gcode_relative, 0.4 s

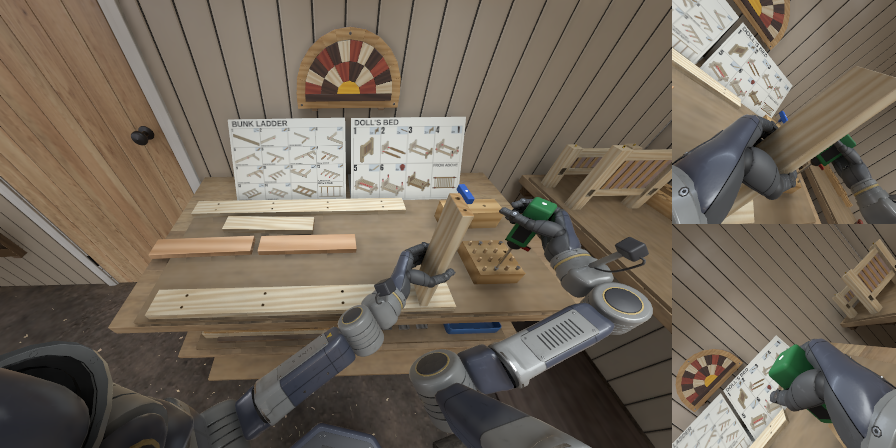R 598 -300 1067, 62 78 -3, 78 -61 14, 3, tips 15 26 127, 21 49 117, 5 39 112, -12 43 114, -28 54 106. L 478 -161 986, 29 -96 1, -95 -29 -5, 34, tips 15 -24 122, 20 -77 124, 4 -69 124, -13 -73 121, -28 -84 108. Base. Head 10 44. Camera 113 14 1419, 71 13 -69, 18 -98 0

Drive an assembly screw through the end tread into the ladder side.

T1 G91 G1 X0.0 Y0.0 Z0.0 A0.0 B0.0 C0.0 S0.0
T2 G91 G1 X0.0 Y0.0 Z0.0 A0.0 B0.0 C0.0 S18.9
